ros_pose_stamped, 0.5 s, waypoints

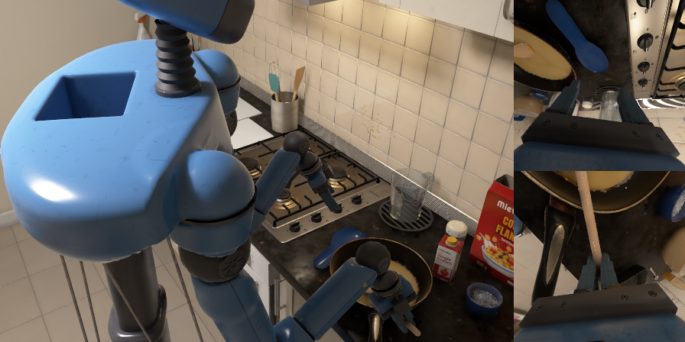R 512 -42 99, 43 -9 -90, 87 31 38, 12. L 415 386 167, 49 -2 -87, 4 100 0, 70. Base. Camera 108 -810 1066, 6 84 -55, 100 -8 -2
right_pose: {position: {x: 0.5115, y: -0.0416, z: 0.0993}, orientation: {x: 0.580, y: 0.782, z: 0.093, w: 0.206}}
right_gripper: {position: 0.0120}
left_pose: {position: {x: 0.4154, y: 0.3861, z: 0.1670}, orientation: {x: 0.020, y: 0.966, z: -0.005, w: 0.256}}
left_gripper: {position: 0.0699}
base: {forward: 0.0000, left: 0.0000, turn_left: 0.000}

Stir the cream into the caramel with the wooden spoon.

right_pose: {position: {x: 0.5115, y: -0.0416, z: 0.0993}, orientation: {x: 0.580, y: 0.782, z: 0.094, w: 0.206}}
right_gripper: {position: 0.0002}
left_pose: {position: {x: 0.4153, y: 0.3861, z: 0.1670}, orientation: {x: 0.020, y: 0.966, z: -0.005, w: 0.256}}
base: {forward: 0.0000, left: 0.0001, turn_left: 0.000}
